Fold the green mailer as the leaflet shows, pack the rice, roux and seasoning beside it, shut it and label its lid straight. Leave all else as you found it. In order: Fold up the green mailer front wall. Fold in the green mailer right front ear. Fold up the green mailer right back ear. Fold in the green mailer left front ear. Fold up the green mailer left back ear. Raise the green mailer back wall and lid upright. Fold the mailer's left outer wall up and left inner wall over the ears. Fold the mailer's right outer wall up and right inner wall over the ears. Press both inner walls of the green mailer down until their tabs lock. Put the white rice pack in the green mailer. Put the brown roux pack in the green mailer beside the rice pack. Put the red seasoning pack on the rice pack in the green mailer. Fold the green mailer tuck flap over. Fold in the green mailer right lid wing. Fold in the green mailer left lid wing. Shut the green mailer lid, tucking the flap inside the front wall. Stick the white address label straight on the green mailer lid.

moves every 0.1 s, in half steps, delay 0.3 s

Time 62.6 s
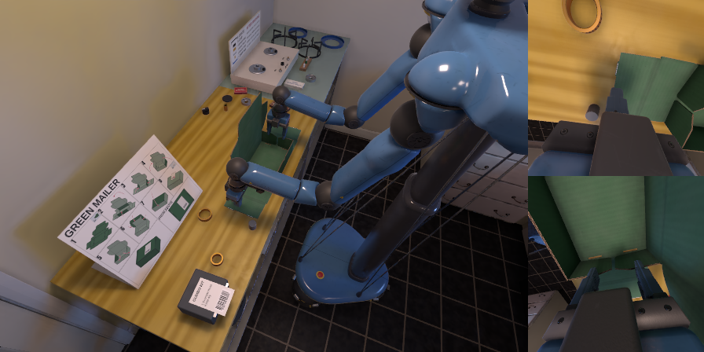C552 R521734494498600501408498540066e598688475 L478740397497600501540500592000e556689377

hold
hold
L498502504
hold
L498506504
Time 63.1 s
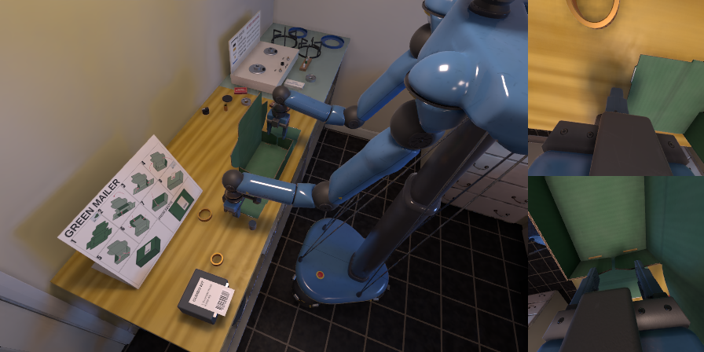C552 R521734494498600501408498540066e598688475 L477749392500600499540501592000e554689376

L496508505
L498512508498498501500
L501516509
L503516508
L500512507
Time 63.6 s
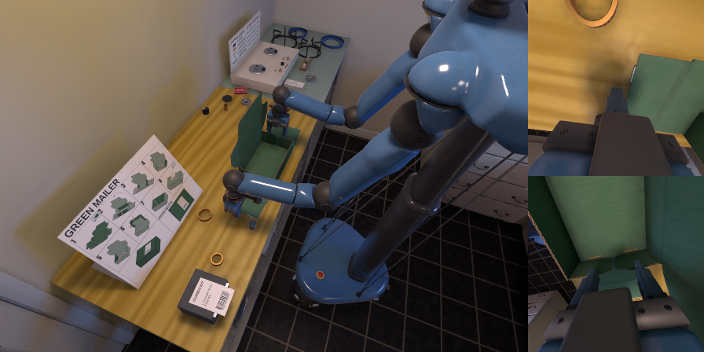C552 R521734494498600501408498540066e598688475 L477750392500600499540501592000e555689376

L498506508
L501506512
L500506514
L501504516
L500498514505500497500
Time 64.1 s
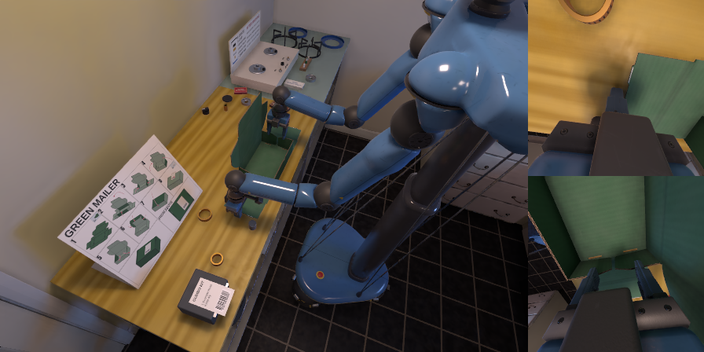C552 R521734494498600501408498540066e598688475 L478752394499600498539502592000e556689376

L498492508511500495500
R504530499 L500484510520500494500
R506526501 L500478514530502491500
R506524501 L503476518535502490500
R506520501 L503474522535502490500
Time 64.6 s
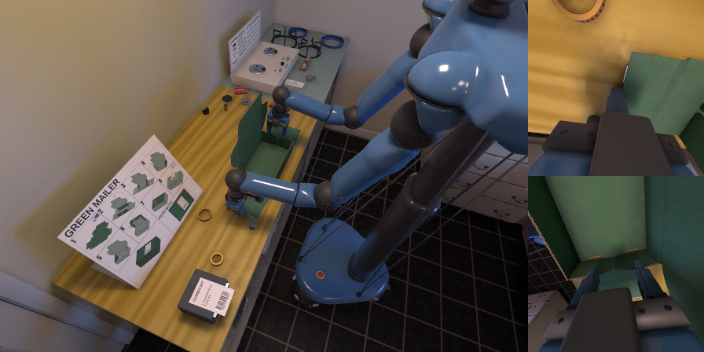C552 R521734494498600501408498540066e598688475 L479751395500600502539498592000e556689376

L506468530537502494500
L512462538535502498517
L516456545525502507500
L518454551511500516538
L517454552501498519500
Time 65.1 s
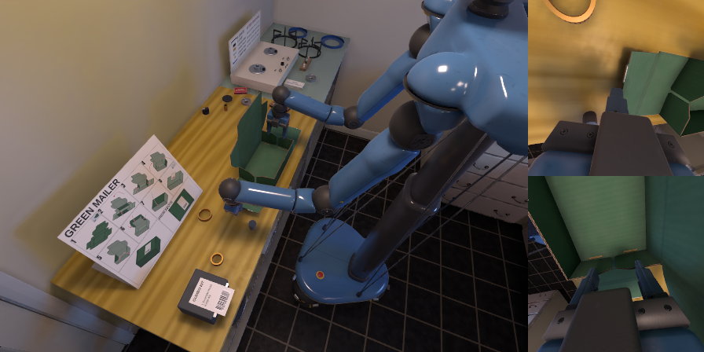C552 R521734494499600501408498540067e599688475 L480744398508595531539469587000e555689372

L513456547492498520540
L514458544486496519540
L515460546483496517540
L518466553485496513532
L522474563489496508530
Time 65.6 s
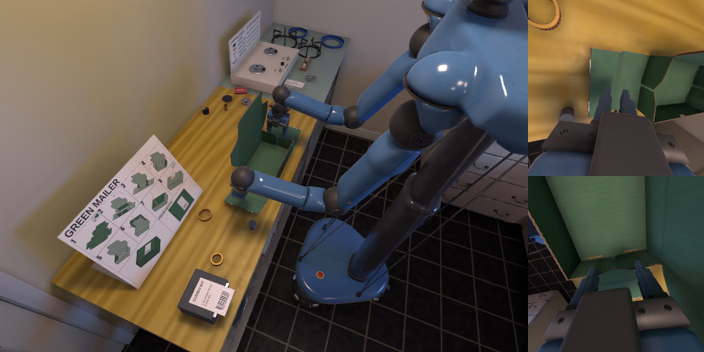C552 R522734494498600500408498540067e599688475 L484731409495592538543468584026e564692373

L526488569491496504500
L527504571491498504507
L525524568
L521538558
L515542543
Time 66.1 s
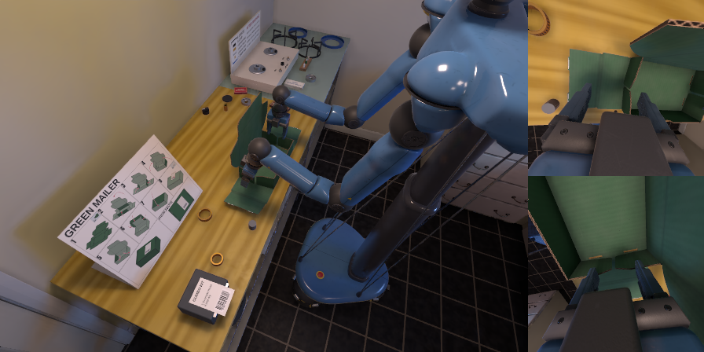C552 R522734494498600500408498540067e599688475 L491722424483595525542484589085e568693378

L510542532501500502493
L505542521502500506500
L502544513504500509473
L502540510505500511500
L501536509505500511460
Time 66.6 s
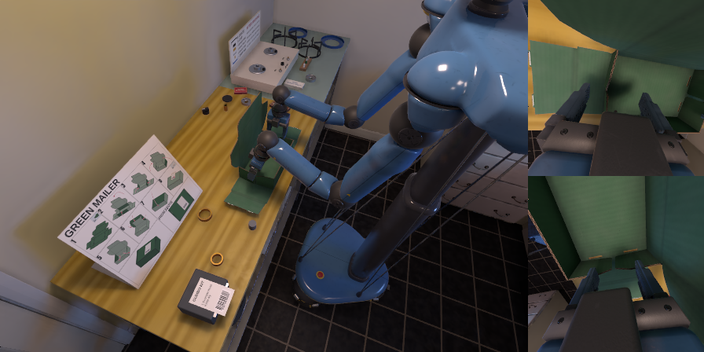C552 R522734494498600500408498540067e599688475 L497731438481596523542487590091e571693380

L497534499505500514471
L493532490503498518466
L493524486498496518500
L494516485491494516487
L494510487488492511500
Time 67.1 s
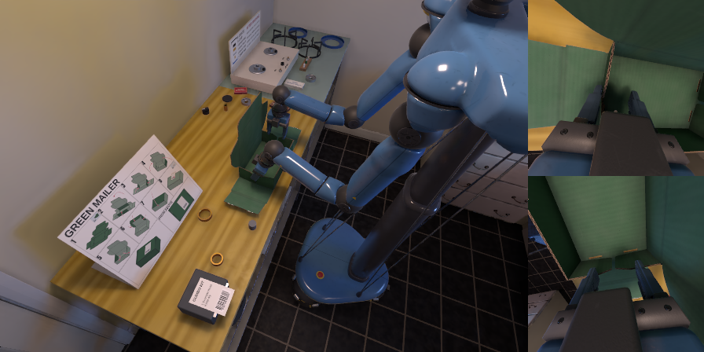C552 R522734494498600500408498540067e599688475 L497742440471592527544488589043e577694376

L494506495489494505500
L497502499494496502500
hold
hold
hold
